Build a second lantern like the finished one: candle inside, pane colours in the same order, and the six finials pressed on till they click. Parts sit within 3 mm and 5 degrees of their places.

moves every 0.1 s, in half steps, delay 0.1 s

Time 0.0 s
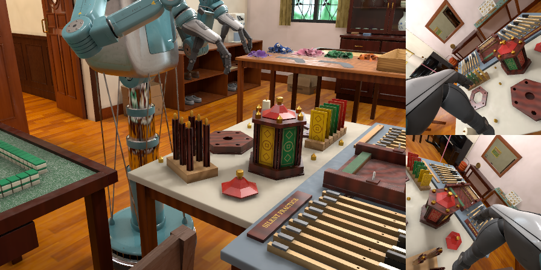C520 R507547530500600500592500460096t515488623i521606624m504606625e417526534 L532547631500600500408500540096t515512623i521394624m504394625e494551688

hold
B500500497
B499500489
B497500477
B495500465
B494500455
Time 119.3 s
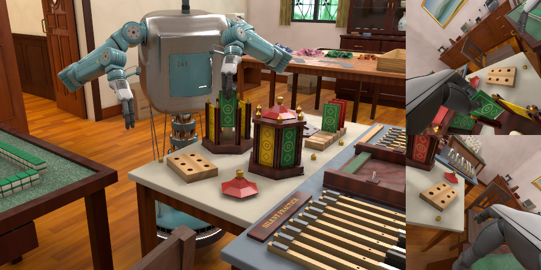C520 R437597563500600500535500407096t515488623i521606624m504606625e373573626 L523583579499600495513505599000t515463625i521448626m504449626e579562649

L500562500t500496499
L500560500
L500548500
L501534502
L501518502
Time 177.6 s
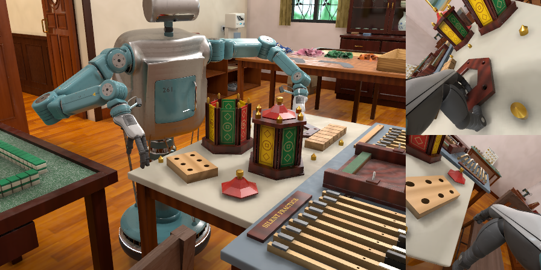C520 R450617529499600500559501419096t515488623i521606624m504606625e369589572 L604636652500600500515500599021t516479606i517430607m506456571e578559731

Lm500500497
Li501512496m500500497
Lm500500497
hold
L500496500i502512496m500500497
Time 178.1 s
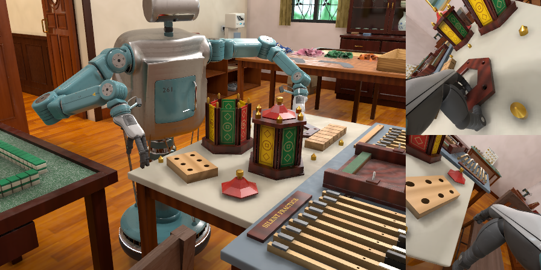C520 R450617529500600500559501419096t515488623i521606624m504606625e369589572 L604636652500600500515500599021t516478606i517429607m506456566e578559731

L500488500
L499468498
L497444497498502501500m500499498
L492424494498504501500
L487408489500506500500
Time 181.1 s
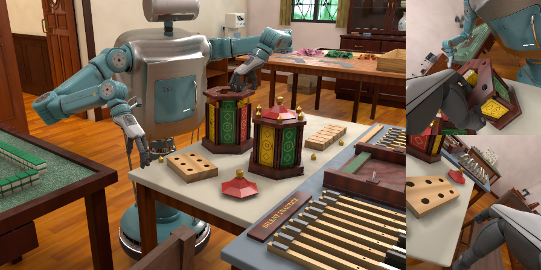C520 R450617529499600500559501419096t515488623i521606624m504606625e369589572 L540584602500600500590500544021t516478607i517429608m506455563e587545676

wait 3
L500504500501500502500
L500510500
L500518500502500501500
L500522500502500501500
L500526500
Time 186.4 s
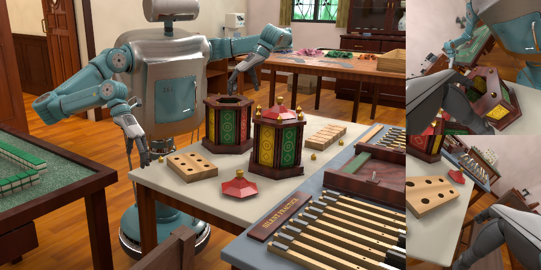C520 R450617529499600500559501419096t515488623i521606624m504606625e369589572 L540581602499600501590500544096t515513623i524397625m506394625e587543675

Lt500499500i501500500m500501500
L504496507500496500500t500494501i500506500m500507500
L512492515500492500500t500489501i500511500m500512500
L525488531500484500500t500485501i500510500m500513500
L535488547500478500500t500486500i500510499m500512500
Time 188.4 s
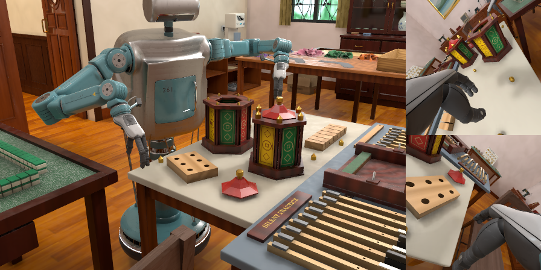C520 R450617529500600500559500419096t515488623i521606624m504606625e369589572 L585604662499600500505500600042t515482624i523425625m506424625e560561750

L538580550501476498500e463504526
L528574536499482498500e477504514
L519564524500488500500e489502507
L509548512500494500500e495504503
L503528505
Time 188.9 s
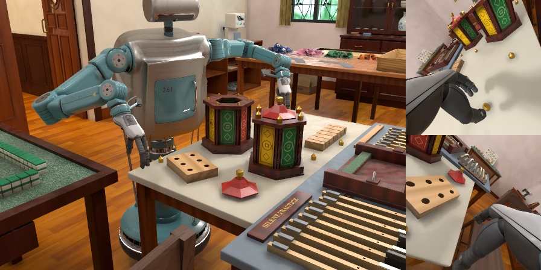C520 R450618529499600500559501419096t515488623i521606624m504606625e369589572 L592622670500600500490500599043t515482624i523425625m506424626e554563754

L501512502502498499500
hold
L500500500500500500500
L500500500
hold
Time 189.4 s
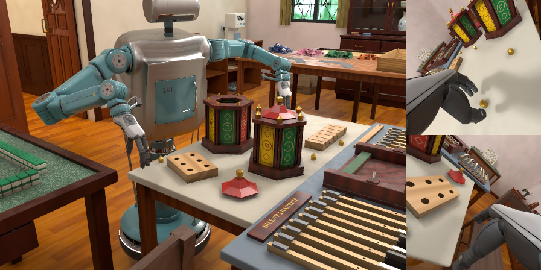C520 R450617529499600500559501419096t515488623i521606624m504606625e369589572 L592623671500600500489500599043t515482624i523425625m506424626e554563754

L499506498t500495500i500504500m500506500
L499516498
L499526498t500495500i500504500
L500530500t500496500i500504500m500506499
L500528500t500497500i500504500m500506500
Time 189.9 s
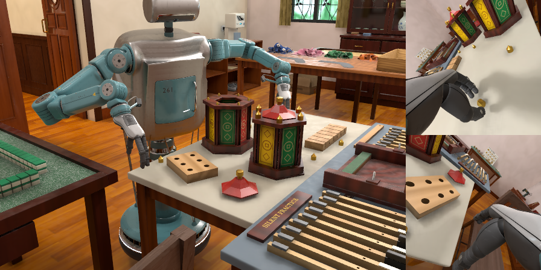C520 R450617529499600500559501419096t515488623i521606624m504606625e369589572 L592628670500600500489500599032t515477624i523429625m506431625e556562754

L500520500t500497500i500504500
L500510500t500497500i500504500m500505500
Lt500496500i500504500m500505500
Li500504500m500505500
Lt500496500i500504500m500505500
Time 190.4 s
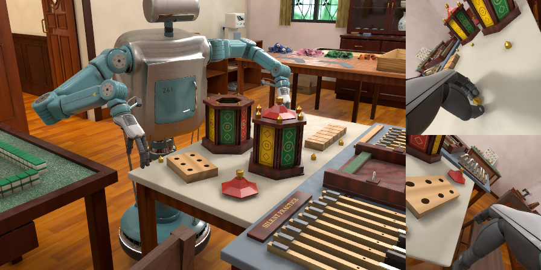C520 R450617529499600500559501419096t515488623i521606624m504606625e369589572 L592631671500600500489500599020t516472624i523435625m506439626e556562753

Lt500496500i500504500m500505500
Lt499496500i500504500m500505500
Lt499501500i500505500m500501500
L500498500i500505500
L500490500i500505500
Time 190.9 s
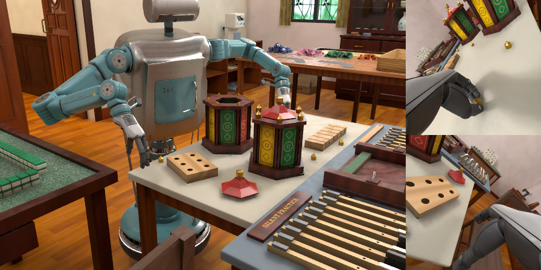C520 R450617529499600500559501419096t515488623i521606624m504606625e369589572 L592631671500600500489500599014t515471625i523442625m506442626e556562753

L499478498i500505500
L499454496500498500500i500505500
L498432492500496500500t501495499i500501499m500502499e488502509
L494414485500494500500t501491498i499501498m500504498e495500503
L491402475500490500500t501492499i499500499m500503499e505498497
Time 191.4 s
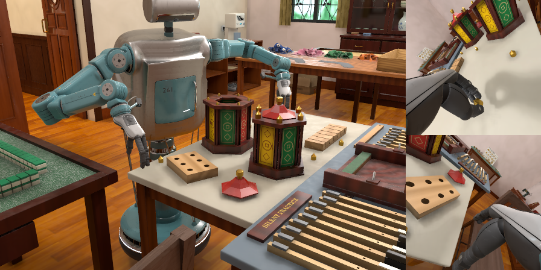C520 R450617529499600500559500419096t515488623i521606624m504606625e369589572 L591617669500600500487500599012t515471624i524445625m506443625e555562754

L486400462500484500500i499502499m500503499e519494487
L483404451500478500500t501493499i500504499m500504499e532492479
L478414440500472500500t501493498i499505498m500505498e544486470
L474422430500468500500t501491498e560482451
L470432423501464502500t501490497i499505498m500505497
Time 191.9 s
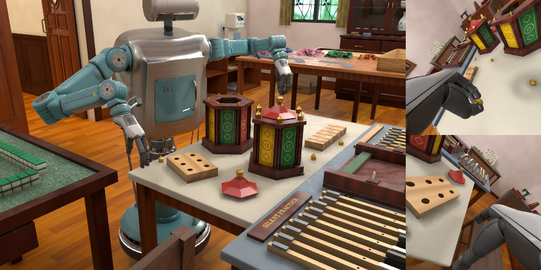C520 R450618529499600500559501419096t515488623i521606624m504606625e369589572 L586593656500600501467500594011t515470625i524445625m507444625e564559747

L467436422498462501500t501489497m499506498
L461446423498462501500
L457454424498462501500
L452460426500460500500
L447464431500460500500
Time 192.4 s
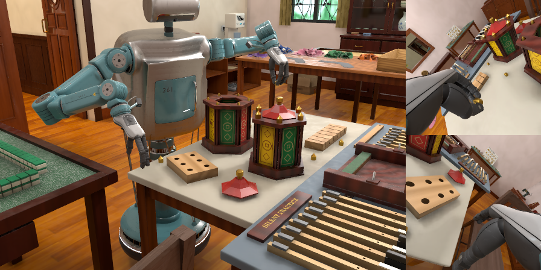C520 R450617529499600500559501419096t515488623i521606624m504606625e369589572 L576579636500600500437500578010t515469624i524445625m506444626e583551722

L441470439498460501500e537448366
L436476444498460501500e522444364
Re498500501 L429482450500460500500e506438364
L424488454501462502500e486428367
L420492457501462502500e466414377
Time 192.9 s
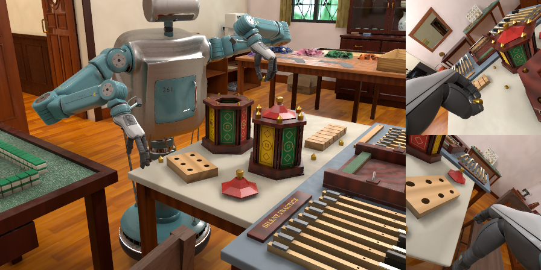C520 R450618529499600500559501419096t515488623i521606624m504606625e369589572 L559574622500600500414500551010t515469624i524445625m506444626e587535687

L419496459500462500500e448404388
L422506464500462500500e434410399
L427514467498466501500e427424412
L440522474498472501500e436444430
L454526481498480501500e447462446
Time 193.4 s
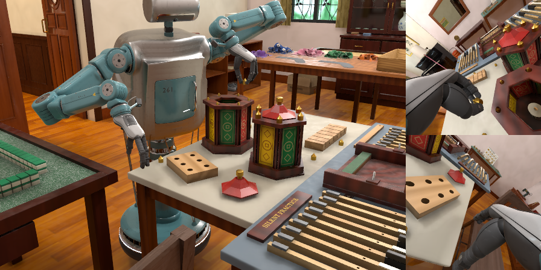C520 R450617529499600500559501419096t515488623i521606624m504606625e369589572 L540576613501600500402501522010t515469624i524445625m506444626e571515662

R500500500 L472522489501488502500e463476468
L486516493501494502500e478484485
Lt500493498i499503499m500504497
hold
L500500500500500500500
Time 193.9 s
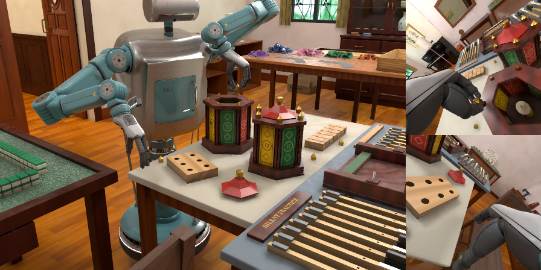C520 R450617529499600500559501419096t515488623i521606624m504606625e369589572 L536579611500600500401500516010t515470624i524445625m506444625e565511658

Lm500504498
hold
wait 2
L502504499502500499500
L501508498503500497500e488490495
L503514497505500495500e481486491
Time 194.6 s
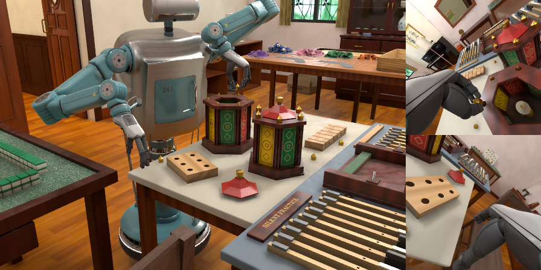C520 R450617529499600500559501419096t515488623i521606624m504606625e369589572 L536580611500600501401500516011t515470624i524445625m506444625e565510657

L503516497507500494500e480488489
L503520497505500497500e488498487
L501520498503500497500
L500518500
L500514500
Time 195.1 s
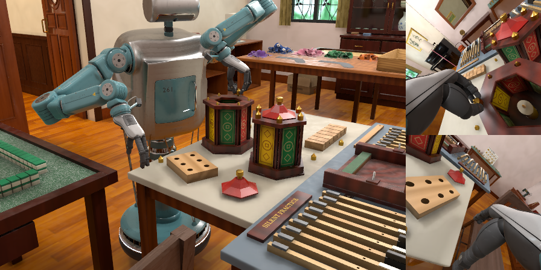C520 R450617529499600500559501419096t515488623i521606624m504606625e369589572 L537585611504600505401503516011t515470624i524445625m506444625e562510654

hold
Lt500492498
Lt500491498i499504499
Lt500490497i499505499m500505498
hold
Lt500495499i499502499m500503499
L500502500t500501500i500500499m499500500
